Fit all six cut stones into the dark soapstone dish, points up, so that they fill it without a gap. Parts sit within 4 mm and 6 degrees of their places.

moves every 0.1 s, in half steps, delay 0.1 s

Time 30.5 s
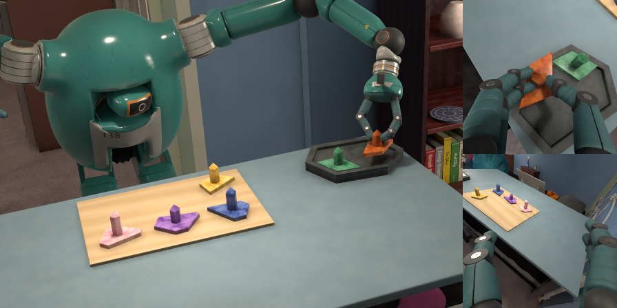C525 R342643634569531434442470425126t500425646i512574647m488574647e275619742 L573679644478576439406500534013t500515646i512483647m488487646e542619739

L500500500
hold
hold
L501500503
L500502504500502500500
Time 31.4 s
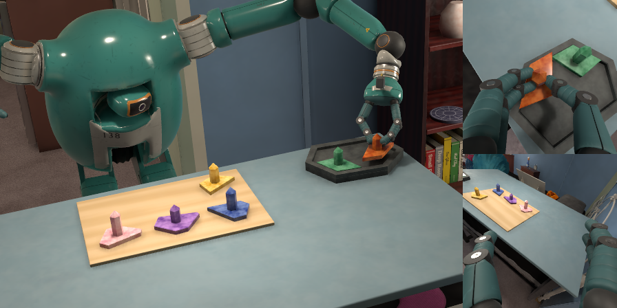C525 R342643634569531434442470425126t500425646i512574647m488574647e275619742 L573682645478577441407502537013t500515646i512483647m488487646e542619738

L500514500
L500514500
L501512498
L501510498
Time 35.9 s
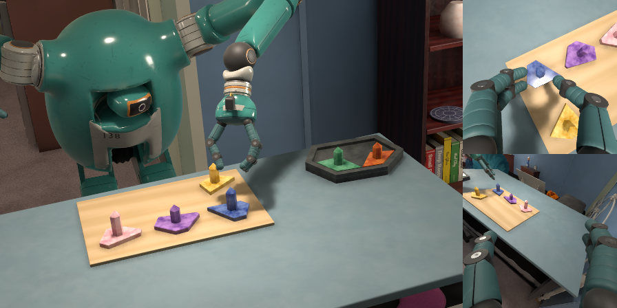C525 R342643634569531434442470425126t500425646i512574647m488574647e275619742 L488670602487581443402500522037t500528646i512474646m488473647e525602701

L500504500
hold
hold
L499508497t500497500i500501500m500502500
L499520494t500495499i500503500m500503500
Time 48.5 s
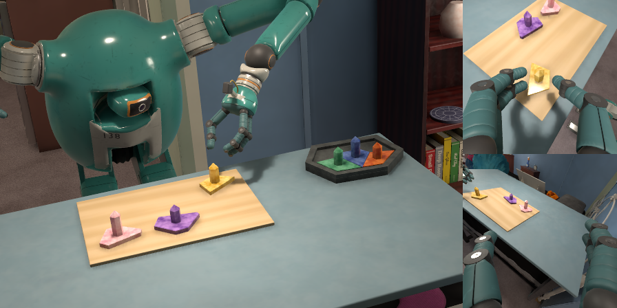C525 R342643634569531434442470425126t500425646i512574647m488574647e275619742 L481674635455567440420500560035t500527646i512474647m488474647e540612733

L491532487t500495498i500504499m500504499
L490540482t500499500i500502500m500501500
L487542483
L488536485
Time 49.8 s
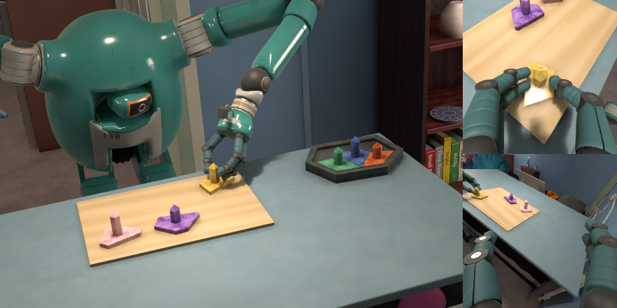C525 R342643634569531434442470425126t500425646i512574647m488574647e275619742 L477687630455567441420500560023t500520646i512480647m488480647e538614721

Lt500494500i500505500m500506500
Lt500499500i500501500m500505500
Lm500506500
Lt500497499i500502499m500501499
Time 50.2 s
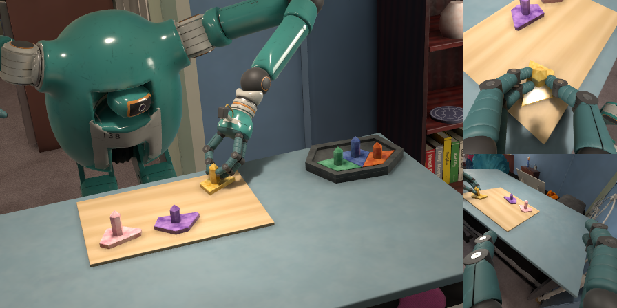C525 R342643634569531434442470425126t500425646i512574647m488574647e275619742 L477687630455567441420500560015t500516646i512482647m488485647e538614721

Lt500493498i500505499m500502499
Lt500489496i500508498m500504498
Lt500488495i500509497m500506498
Li500509497
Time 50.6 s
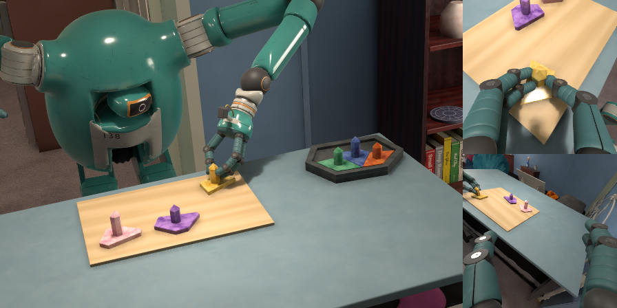C525 R342643634569531434442470425126t500425646i512574647m488574647e275619742 L477687630455567441420500560013t500515646i512483647m488487647e538614721

Li500510496m500507497
Lt500490496
L504492500
L511484502
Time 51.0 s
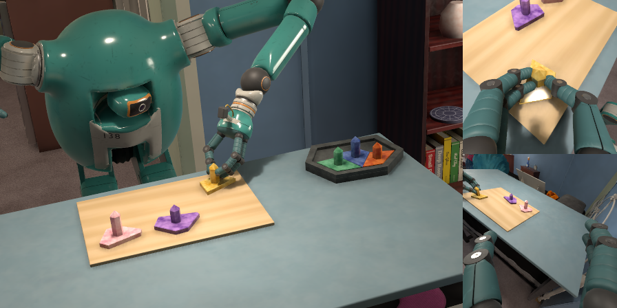C525 R342643634569531434442470425126t500425646i512574647m488574647e275619742 L477687630455567440420500560012t500514645i512483647m488487647e538614721

L524474508500498500500
L535470515500494500500
L548470521500478500500
L557472526500462500500
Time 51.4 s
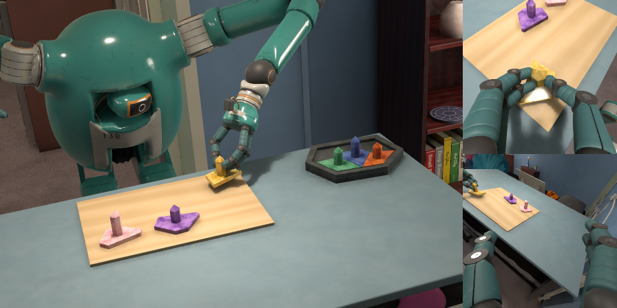C525 R342643634569531434442470424126t500425646i512574647m488574647e275619742 L482682632457567440419500558012t500514645i512483647m488487647e540614727

L553476524500452500500
L547482520500448500500
L541484517500446500500
L543482518500444500500
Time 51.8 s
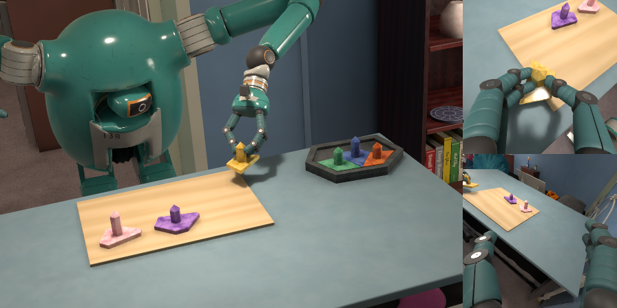C525 R342642634569531434442470425126t500425646i512574647m488574647e275619742 L493677637479567429404500529012t500514645i512483647m488487647e541615740

L546482517498442499500
L543484518500444500500
L543486518500444500500
L544486516500444500500
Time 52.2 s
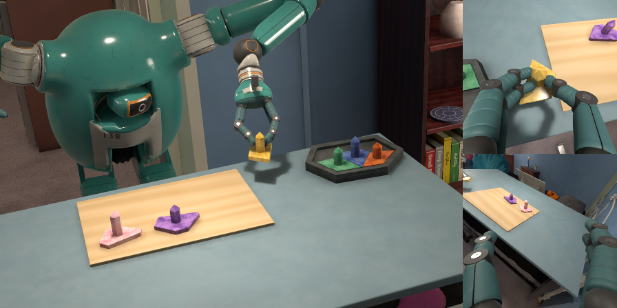C525 R342643634569531434442470425126t500425646i512574647m488574647e275619742 L504673641510567426401500487012t500514645i512483647m488487646e541616742

L544486516500444500500
L543488518500444500500
L544488516500444500500
L544488516503444499500e489480453
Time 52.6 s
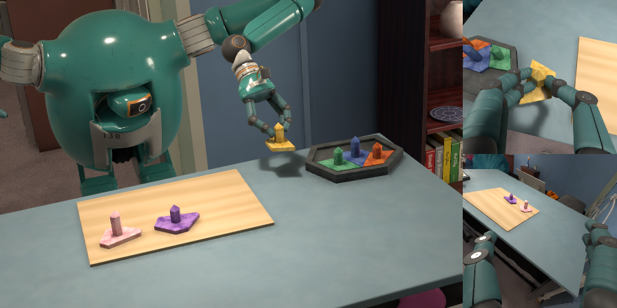C525 R342643634569531434442470425126t500425646i512574647m488574647e275619742 L514670645539567436415499447012t500514645i512483647m488487646e541613735

L545488514501444498500e490478456
L547488515500444500500e488484459
L547492515500444500500e487486461
L547492515501444498500e485484460
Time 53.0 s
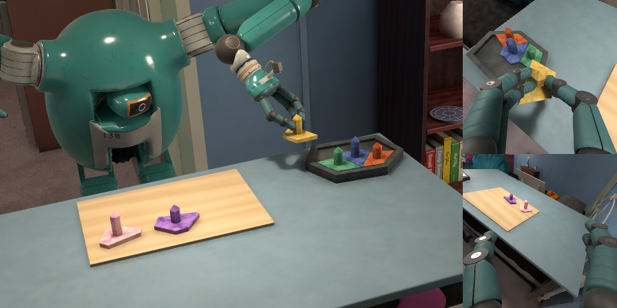C525 R342643634569531434442470425126t500425646i512574647m488574647e275619742 L526668650563567461448499414012t500514645i512483647m488487646e538609724

L547492515501444498500
L548494514500446500500
L548498514500446500500
L548502514500444500500
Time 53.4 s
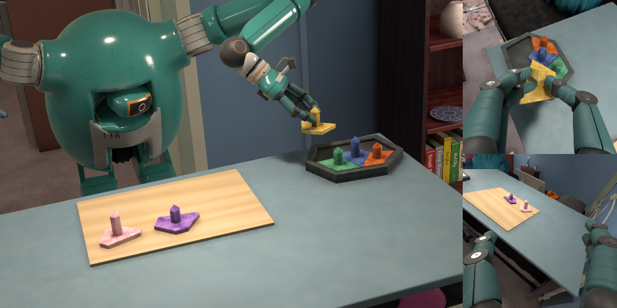C525 R342643634569531434442470425126t500425646i512574647m488574647e275619742 L536666653573567487483499402012t500514645i512483647m488487646e536608719

L551508516500444500500
L556516516500446500500e493506477
L553532517500460500500
L545546514500476500500
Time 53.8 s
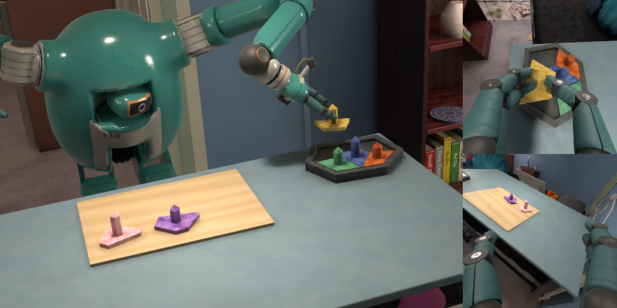C525 R342643634569531434442470424126t500425646i512574647m488574647e275619742 L547669658572567518525500403012t500514645i512483647m488487646e534609713

L529546511
L511534505501498498500
L502520501
L500506500500500500500
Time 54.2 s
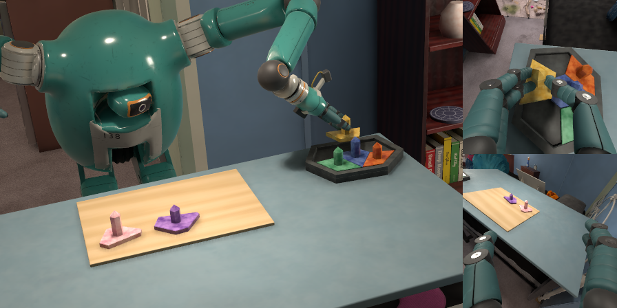C525 R343642634569531434442470425126t500425646i512574647m488574647e275619742 L554677660569567526536500407012t500514645i512483647m488487646e535613711

L500500500
hold
hold
L499502497
L499506497500498500500
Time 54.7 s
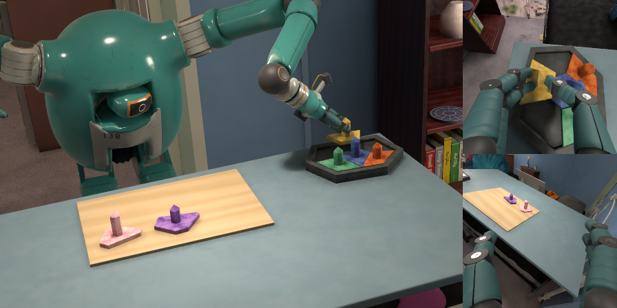C525 R342643634569531434442470425126t500425646i512574647m488574647e275619742 L554679660569567526536500407012t500514645i512483647m488487646e535613711

L500510496500496500500
L502514497500494500500
L501516498500494500500
L500516500
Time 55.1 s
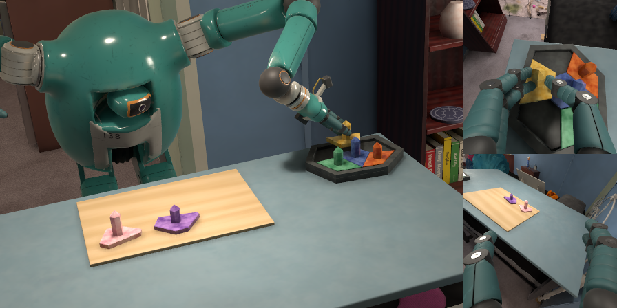C525 R342643634569531434442470425126t500425646i512574647m488574647e275619742 L554681660568567529539500408012t500514645i512483647m488487646e535615709

L498514499
L499512502t500491497m500508497
L499512502
L499510502
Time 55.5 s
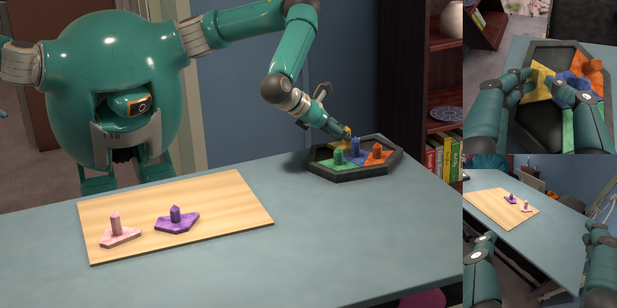C525 R342643634569531434442470425126t500425646i512574647m488574647e275619742 L554684660568567529539500408012t500514645i512483647m488487646e535616708

L500506500
hold
L500500500502500501500
hold
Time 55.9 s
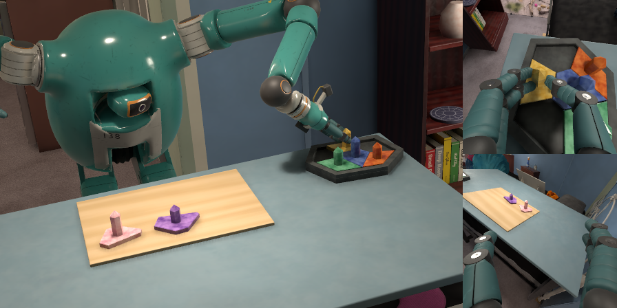C525 R342643634569531434442470425126t500425646i512574647m488574647e275619742 L554685660568567529539500408012t500515646i512483647m488487646e535616708

hold
Lt500492497i500509497m500506498
Lt500497499i500504499m500503499
Lt500501500i500499500m500499500
L500502500t500502500i500498500m500498500
Lt500503500i500497500m500496500
Lt500504500i500496500m500495500
Lt500510500i500491500m500489500
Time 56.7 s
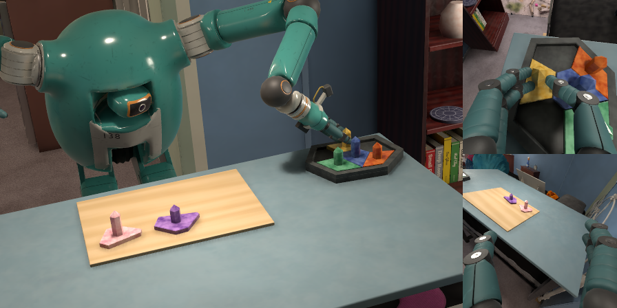C525 R342643634569531434442470425126t500425646i512574647m488574647e275619742 L554686660568567530540501408017t500517646i512481647m488485647e535616708

Lt500510500i500494500m500490500
hold
Li500499499
hold
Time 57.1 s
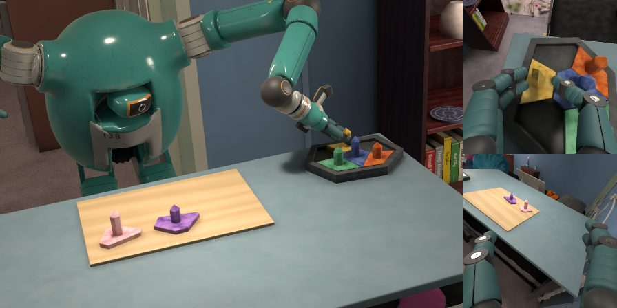C525 R342643634569531434442470425126t500425646i512574647m488574647e275619742 L554686660568567530539501408035t500527646i512474647m488475647e535616708

L498494499
L493488496
L485486490
L476486485
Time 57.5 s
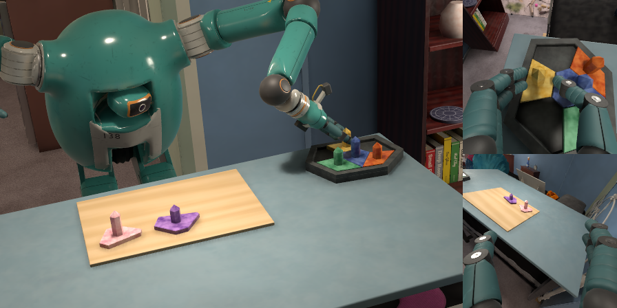C525 R342643634569531434442470425126t500425646i512574647m488574647e275619742 L553684659568567530539501408037t500528646i512474646m488474647e534616707

L459482474500506500500e484488476
L442478464500512500500e476482466
L428478457500528500500
L420482454499544502500
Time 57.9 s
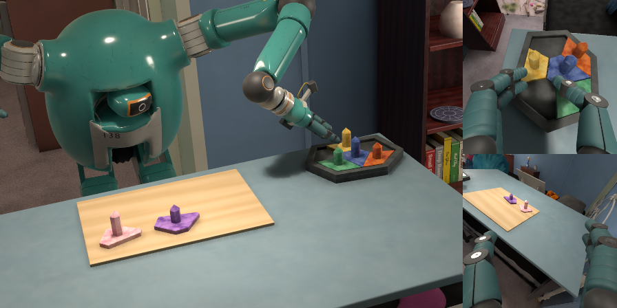C525 R342643634569531434442470425126t500425646i512574647m488574647e275619742 L543680653570567525533500406037t500528646i512474646m488474647e531614702

L425484458500552504500
L435486461500554504500
L438490463500554504500
L437490465500554504500e495484504
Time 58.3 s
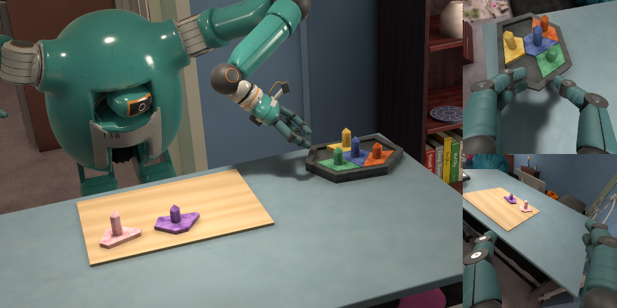C525 R342643634569531434442470424126t500425646i512574647m488574647e275619742 L527677643572569496494501400037t500528646i512474646m488474647e528611699

L437488465501554506500e496480507
L440490464501554506500
L441490463501556506500
L441492463502556504500
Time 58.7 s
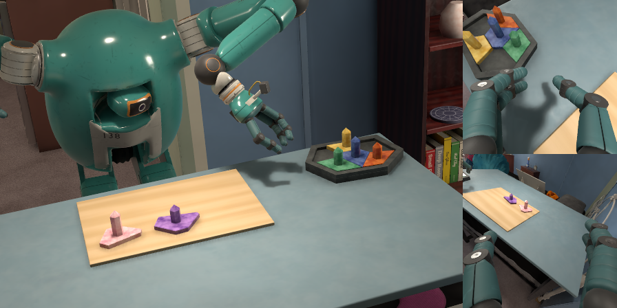C525 R342643634569531434442470425126t500425646i512574647m488574647e275619742 L513674634562571468454500411037t500528646i512474646m488474647e527607700

L439490462502554504500
L439490462502554504500
L441492463502554504500e502494508
L441492463502556504500e502494508
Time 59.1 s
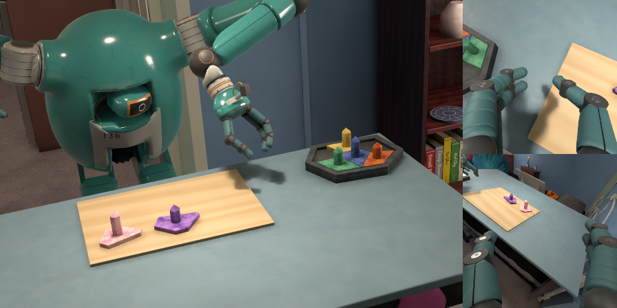C525 R342643634569531434442470425126t500425646i512574647m488574647e275619742 L499672625543574448422501437037t500528646i512474646m488474647e528607701

L441492463502556504500e501496506
L442492461503554502500
L440494460503554502500
L438494459503556502500
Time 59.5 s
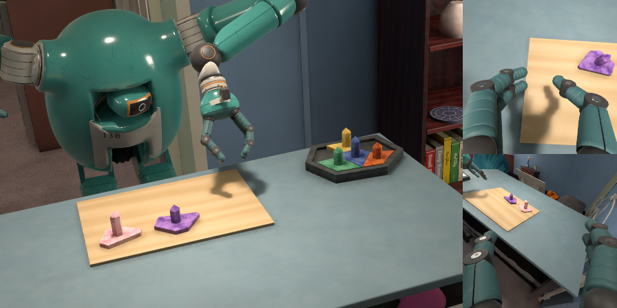C525 R342643634569531434442470425126t500425646i512574647m488574647e275619742 L486670616518575437403501474037t500528646i512474646m488474647e528606702

L440494460503556502500
L440492460504556500500
L440494460503556499500e481498474
L441494458503556499500e478504467
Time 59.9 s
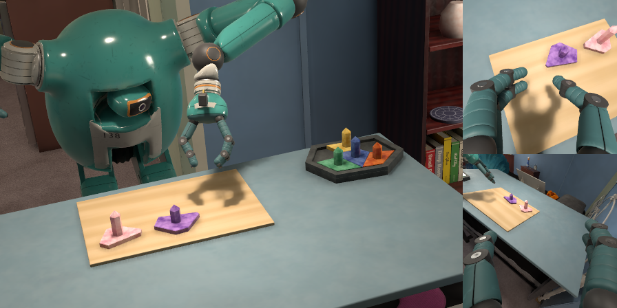C525 R342643634569531434442470425126t500425646i512574647m488574647e275619742 L472669607490578438401500515037t500528646i512474646m488474647e526607698

L440492457503556499500
L440494457503556499500
L438494456503556499500
L438494456501556498500
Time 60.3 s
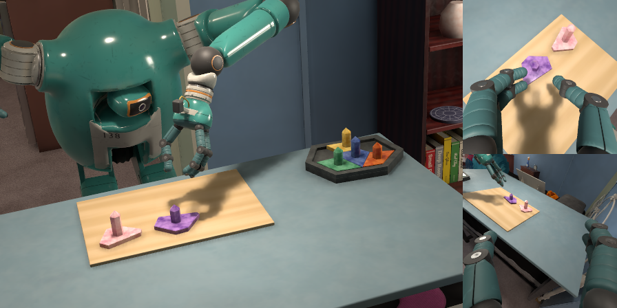C525 R342643634569531434442470425126t500425646i512574647m488574647e275619742 L458668597467579449416500554037t500528646i512474646m488474647e520610689

L428496452501554498500
L418498446501550498500
L418502446501536498500
L427506451498520499500
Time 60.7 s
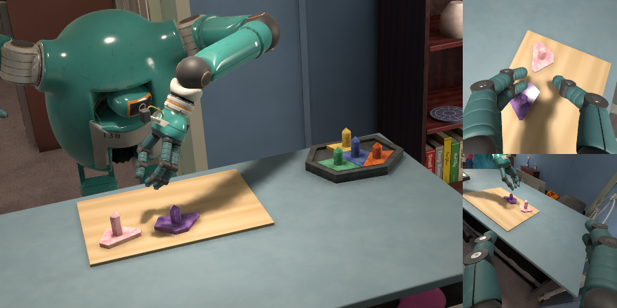C525 R342643634569531434442470425126t500425646i512574647m488574647e275619742 L441667586452581466442499581037t500528646i512474646m488474647e507620674

L450510466498508499500
L472514480
L489510491
L498504496
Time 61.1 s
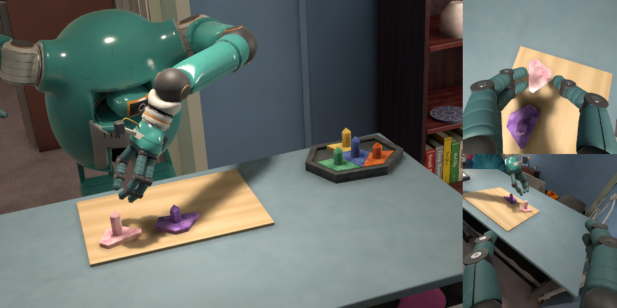C525 R342643634569531434442470425126t500425646i512574647m488574647e275619742 L432670580450581469447500585037t500528646i512474646m488474647e493624666

hold
L500500500
Lt500497500i500502500m500502500
L498508499t500495500i500504500m500505500e499494502
L497518498i500504500e497504498
L493532496500498500500t500497499i500501500m500502500e496518495
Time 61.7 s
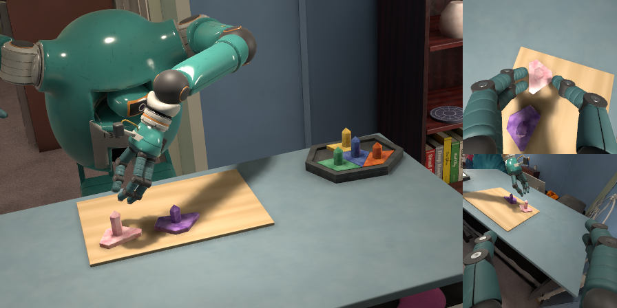C525 R342643634569531434442470424126t500425646i512574647m488574647e275619742 L432671580450581469447500585033t500526646i512475646m488475647e492624665

L491546492t500499500i500501500m500501500e492522495
L489552491i500501500
L488544490
L488534493
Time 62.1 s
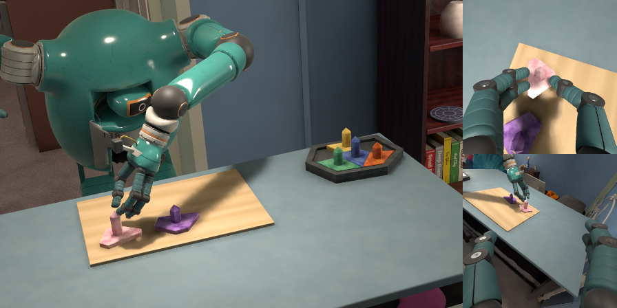C525 R342642634569531434442470425126t500425646i512574647m488574647e275619742 L430679578451581468446500584028t500523646i512477646m488478647e491629664

L492522495
L495512497
hold
hold
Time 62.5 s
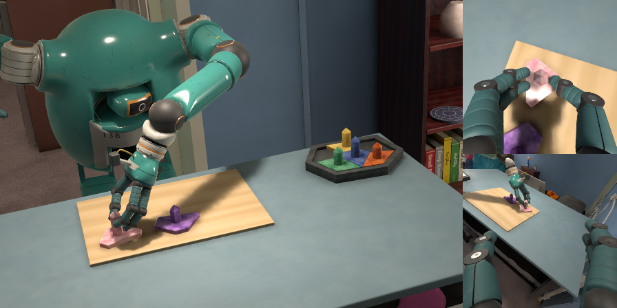C525 R342643634569531434442470425126t500425646i512574647m488574647e275619742 L428685577451581468446500584028t500523646i512478646m488478647e488632663

Lt500497500i500502500m500502500
Lt500494500i500504500m500505500
hold
Lt500494500i500504500m500505500
Lt500500499i500504500m500505500
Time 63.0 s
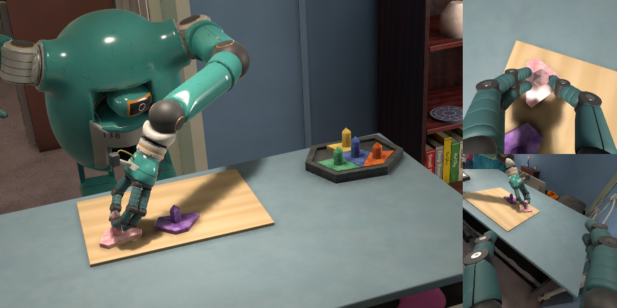C525 R342643634569531434442470425126t500425646i512574647m488574647e275619742 L428685577451581468446500584021t500519646i512481646m488481647e488632663

Li500504500m500505500
Li500499500m500505500
Lm500505500
Li500501500m500501500
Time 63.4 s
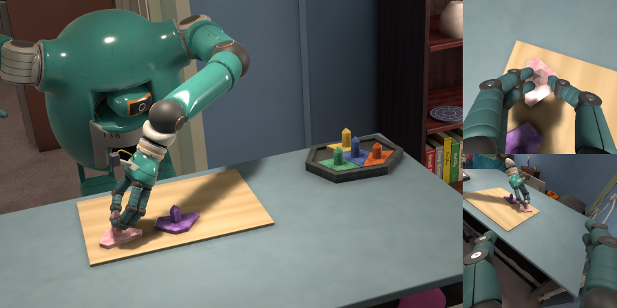C525 R342643634569531434442470425126t500425646i512574647m488574647e275619742 L428685577451581468446500584017t500519645i512483646m488486647e488632663

Lt500496499i500504499m500502499
hold
Lt500496499m500502499
Lt500496499i500504499m500503499
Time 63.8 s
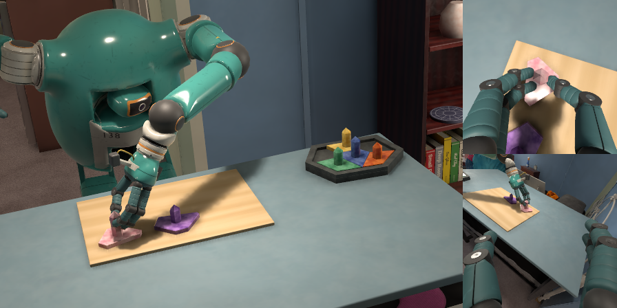C525 R342643634569531434442470425126t500425646i512574647m488574647e275619742 L428685577451581468446500584015t500518645i512484646m488488646e488632663

L500492500t500495499i500505499
L500482500t500495498m500504498
L502466501t500494498i500505498m500505498
L503452502498498499500i500506498
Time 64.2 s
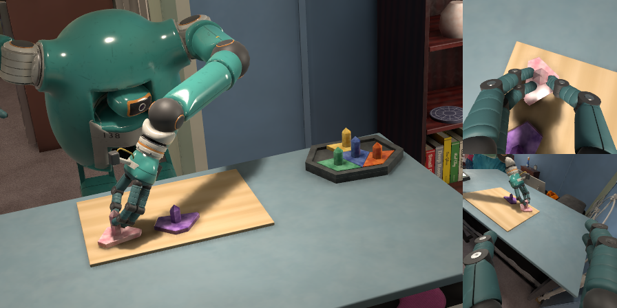C525 R342643634569531434442470425126t500425646i512574647m488574647e275619742 L428684577451581468446500584014t500517645i512485646m488488646e488631663

L507430504498486499500t500493498m500506498
L511412509500474500500i500507498
L520416517500462500500t500492497i500508497m500507497
L533438526500452500500
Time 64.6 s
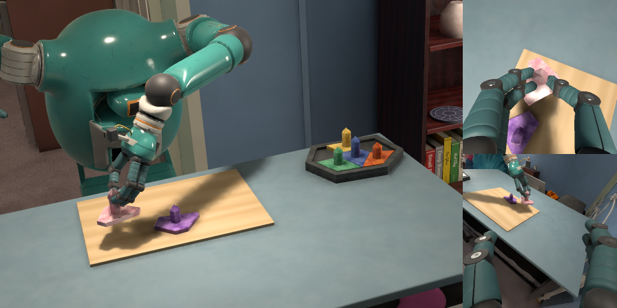C525 R342643634569531434442470424126t500425646i512574647m488574647e275619742 L429669578454581463438501578013t500517645i512485646m488488646e491622665

L545466533500446500500e538420545
L550490536502444501500
L552502538502442501500
L551504535500442500500
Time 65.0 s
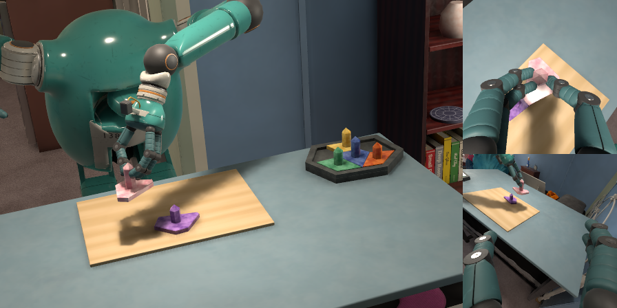C525 R342643634569531435442470424126t500425646i512574647m488574647e275619742 L438660584471581448413501549013t500517645i512485646m488489646e499605674

L551502535500442500500
L551502535502442501500
L551500535502442501500
L551500535501442498500
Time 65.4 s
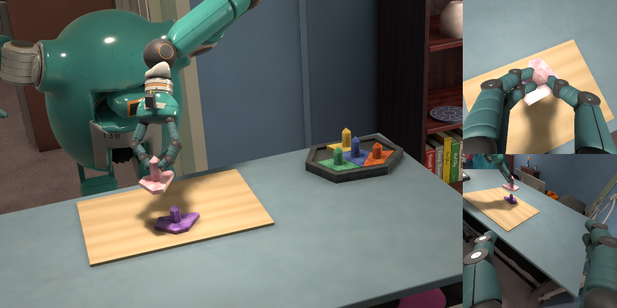C525 R342643634569531434442470425126t500425646i512574647m488574647e275619742 L450661592495580441400500509013t500517645i512485646m488489646e499594681

L550500534501444498500e496488507
L550502534500444500500
L551502532500442500500e497496501
L551500532500444500500e500506496
